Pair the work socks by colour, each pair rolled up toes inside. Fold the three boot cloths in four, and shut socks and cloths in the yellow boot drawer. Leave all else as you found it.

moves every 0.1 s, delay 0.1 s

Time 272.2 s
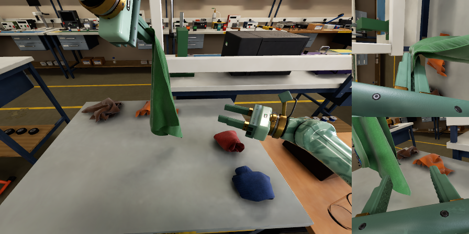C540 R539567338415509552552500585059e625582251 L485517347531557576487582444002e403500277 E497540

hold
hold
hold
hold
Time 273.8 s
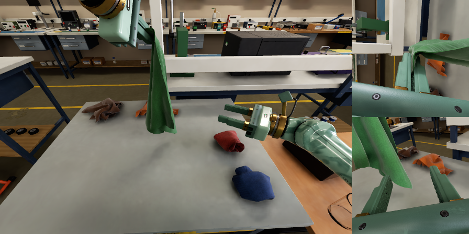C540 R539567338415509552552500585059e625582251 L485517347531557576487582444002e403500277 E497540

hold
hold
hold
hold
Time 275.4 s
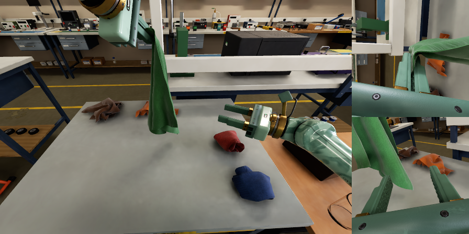C540 R539567338415509552552500585059e625582251 L485517347531557576487582444002e403500277 E497540

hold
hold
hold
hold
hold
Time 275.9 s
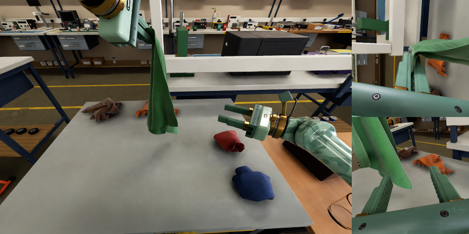C540 R539567338415509552552500585059e625582251 L485517347531557576487582444002e403500277 E497540

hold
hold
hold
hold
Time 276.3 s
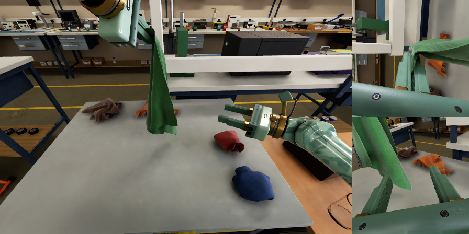C540 R539567338415509552552500585059e625582251 L485517347531557576487582444002e403500277 E497540

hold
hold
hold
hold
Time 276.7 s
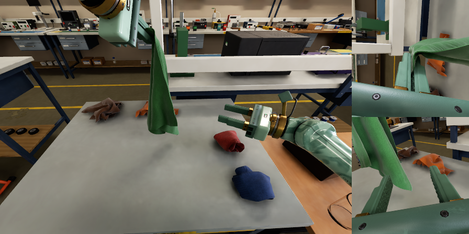C540 R539567338415509552552500585059e625582251 L485517347531557576487582444002e403500277 E497540

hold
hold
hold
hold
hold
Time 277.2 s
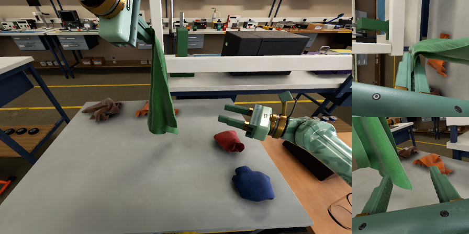C540 R539567338415509552552500585059e625582251 L485517347531557576487582444002e403500277 E497540

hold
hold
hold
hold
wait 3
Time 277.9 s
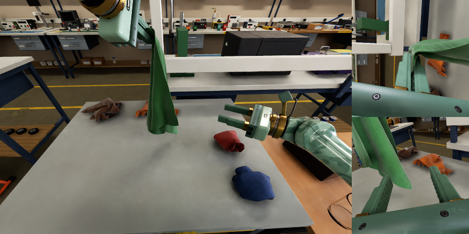C540 R539567338415509552552500585059e625582251 L485517347531557576487582444002e403500277 E497540

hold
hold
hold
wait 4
R496499497500497499480
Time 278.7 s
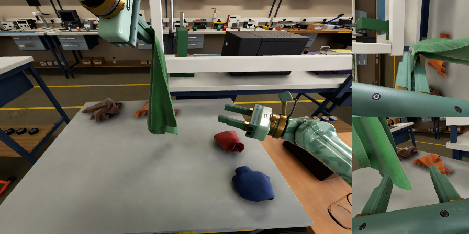C540 R539567338415509552552500585059e625582251 L485517347531557576487582444002e403500277 E497540

R491498493499493498500
R485498491499489498500
R480498489499486498500
R478498489500484497500
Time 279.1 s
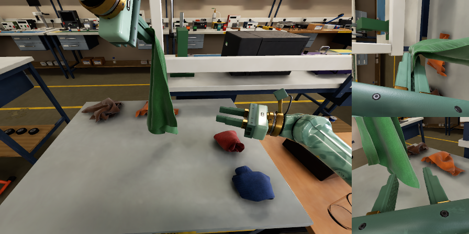C540 R533566334409512539539500592039e622582256 L485517347531557576487582444002e403500277 E497540

R477498489500484496500
R477499490499484496500
R476499491498484497500
R474500492499485497500
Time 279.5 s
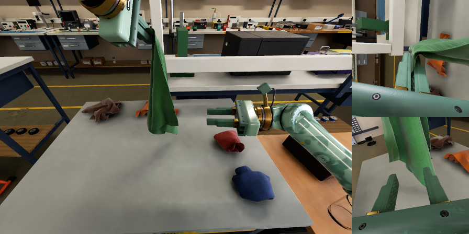C540 R523566330403517516516500599039e616582267 L485517347531557576487582444002e403500277 E497540

R473500492499486497500
R473501494499489497500
R473502496500493498500
R478503498
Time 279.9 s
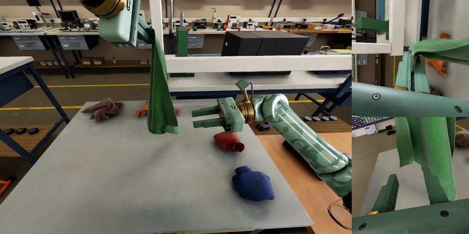C540 R511567328402521499499500600039e607583276 L485517347531557576487582444002e403500277 E497540

R485503499500499500500
R492502499
hold
hold
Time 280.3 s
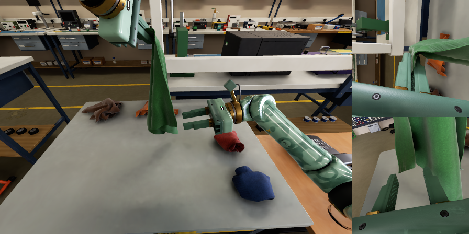C540 R507568328402521498498500600039e605584278 L485517347531557576487582444002e403500277 E497540

hold
R498500500500500500490
R494501500
R491501499
R489501498
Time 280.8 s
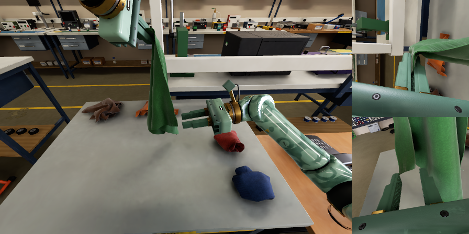C540 R505568328402521498498500600029e603584279 L485517347531557576487582444002e403500277 E497540

R488501498
R488502499
R488502499
R489502499
